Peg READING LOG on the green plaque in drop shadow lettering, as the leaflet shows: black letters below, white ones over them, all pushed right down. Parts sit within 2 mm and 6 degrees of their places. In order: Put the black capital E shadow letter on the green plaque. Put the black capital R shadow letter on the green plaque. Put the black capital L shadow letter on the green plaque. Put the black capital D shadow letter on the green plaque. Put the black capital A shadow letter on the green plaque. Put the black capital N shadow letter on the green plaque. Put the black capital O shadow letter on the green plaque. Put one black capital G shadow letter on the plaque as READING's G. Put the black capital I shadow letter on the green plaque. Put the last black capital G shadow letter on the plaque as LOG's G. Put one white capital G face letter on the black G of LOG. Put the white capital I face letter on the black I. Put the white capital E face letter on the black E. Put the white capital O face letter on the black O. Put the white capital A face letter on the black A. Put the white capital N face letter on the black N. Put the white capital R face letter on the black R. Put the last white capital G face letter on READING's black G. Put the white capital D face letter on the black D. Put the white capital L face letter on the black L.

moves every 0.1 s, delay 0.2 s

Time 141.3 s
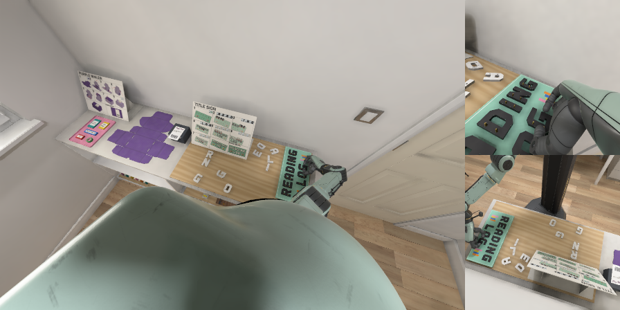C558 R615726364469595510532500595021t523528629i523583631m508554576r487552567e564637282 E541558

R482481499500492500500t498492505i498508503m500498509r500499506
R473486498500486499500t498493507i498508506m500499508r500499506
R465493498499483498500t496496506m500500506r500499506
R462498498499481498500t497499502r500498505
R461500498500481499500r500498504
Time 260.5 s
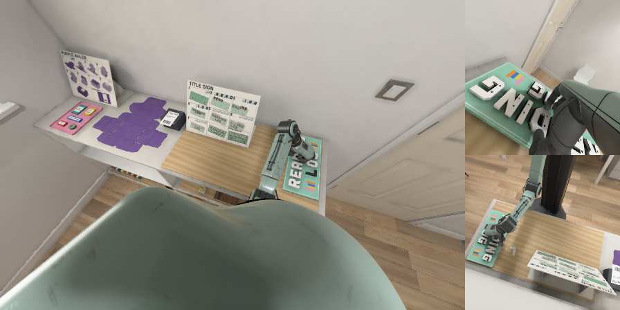C558 R591688360502600505594500467030t521522631i522589632m508554576r487552568e526652287 E541558

hold
hold
Rt501507498i501494498
R500499500t500502499i500498499
R500498500t500500501i500500501
R500497500t499499502i499501502
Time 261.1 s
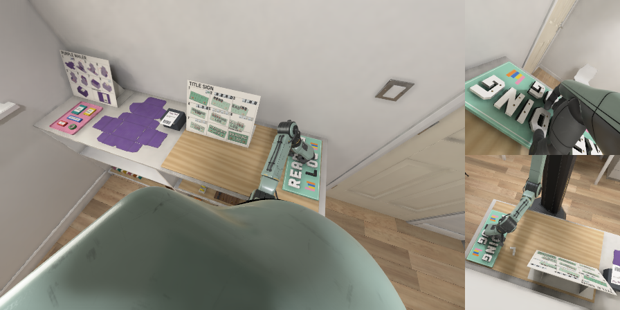C558 R591689360501600505594500467030t522522631i522590632m508554576r487552568e526653286 E541558

R500493500499500500500i499501503
R498488502498500501500t499498503i499502503m500499503r500499503
R489486509499499500500t499498502i499502502m500498508r500497507
R478487516502497499500m500498509r500497508
R466492523505496498500i500501500m500499508r500498507
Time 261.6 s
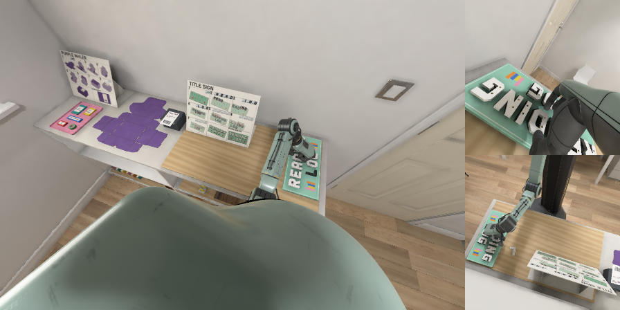C558 R589684361501600504595500468033t520520635i521592636m508553579r487551571e526651289 E541558

R459497527508496497500t500499500m500501506r500499505
R457500529510495497500m500501504
R459503528510495498500m500501503
R466511523509496499500r500500501
R475519517507497499500
